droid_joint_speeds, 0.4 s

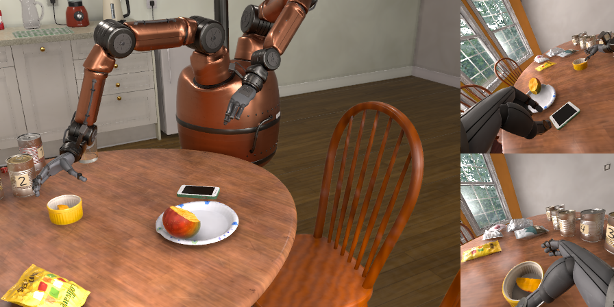R joints 104 59 -5 85 -44 -61 92, -20 -758 81, 78 -40 -49, -46 -89 -1, 81, tips 12 -24 96, 18 102 96, 3 102 98, -10 102 95. L joints -31 71 28 96 102 -2 -126, 253 -354 202, -36 -22 -91, -36 93 -9, 10, tips 12 -23 105, 13 -55 105, 5 -36 62, -8 -34 55. Torso joints 180. Camera 1051 -1456 665, -54 75 -39, 82 58 -2

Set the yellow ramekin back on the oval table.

[0.07, -0.28, -0.05, 0.25, -0.13, -0.04, 0.09, 0.00, 0.000, 0.000, 0.000, 0.000, 0.000, 0.000, 0.000, 0.000, 0.000, 0.000, 0.000, 0.000, 0.00, 0.00, 0.00, 0.00, 0.00, 0.00, 0.00, 0.88, 0.000, 0.000, 0.000, 0.000, 0.000, 0.000, 0.000, 0.000, 0.000, 0.000, 0.000, 0.000, 0.000]
